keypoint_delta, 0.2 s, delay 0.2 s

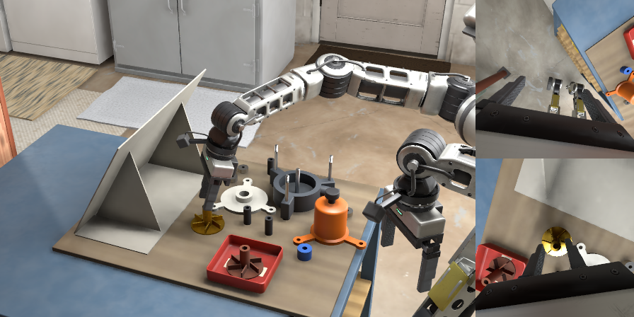R -84 878 1253, -27 96 -6, -23 0 97, 40. L 268 729 856, 0 100 0, -31 0 95, 110. Base. Camera 963, -1 52 85, 100 1 0

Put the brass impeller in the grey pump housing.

R500530500500500501500500501 L500500500 B500500500
